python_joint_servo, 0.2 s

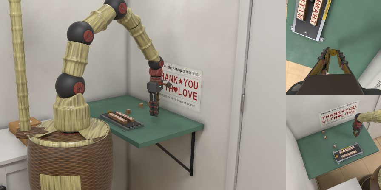R joints 39 17 35 90 0 39 -105, 465 -356 75, 0 0 -100, 91 -42 0, 24. Torso joints 257. Camera -1448 -416 723, 96 7 -28, 7 -100 1
arm.servo_j([0.687, 0.288, 0.607, 1.563, -0.003, 0.674, -1.825])
arm.gripper.move(0.024)
torso.move(0.257)

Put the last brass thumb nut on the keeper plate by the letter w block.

arm.servo_j([0.643, 0.175, 0.652, 1.700, -0.003, 0.619, -2.269])
arm.gripper.move(0.016)
